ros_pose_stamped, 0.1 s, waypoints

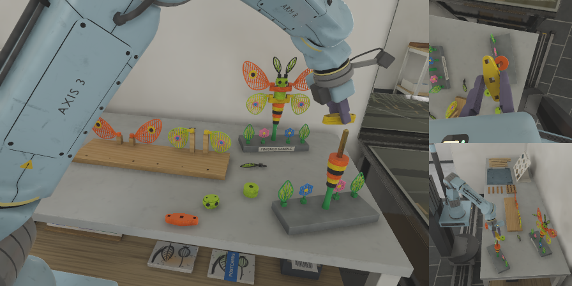R 441 -500 267, 19 -45 -87, -92 -38 0, 27. Base. Camera -126 -317 464, 88 13 -45, 16 -99 4
pose: {position: {x: 0.4410, y: -0.4998, z: 0.2669}, orientation: {x: 0.805, y: -0.537, z: 0.209, w: 0.138}}
gripper: {position: 0.0271}
base: {forward: 0.0000, left: 0.0000, turn_left: 0.000}

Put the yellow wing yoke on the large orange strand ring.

pose: {position: {x: 0.4391, y: -0.5197, z: 0.2620}, orientation: {x: 0.805, y: -0.536, z: 0.210, w: 0.140}}
gripper: {position: 0.0253}
base: {forward: 0.0000, left: 0.0004, turn_left: 0.000}
